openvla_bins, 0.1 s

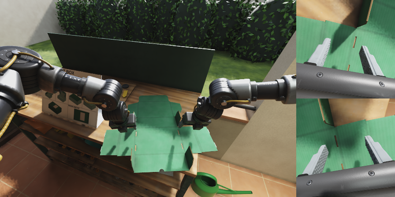R 206 142 661, -12 51 85, 99 6 10, 76. L -102 150 651, 10 50 86, 99 -12 -4, 60. Base. Head 3 39. Camera 1455, 0 -78 -63

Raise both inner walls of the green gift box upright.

142 134 124 128 128 128 231 114 135 122 128 127 129 232 128 128 128 128 128
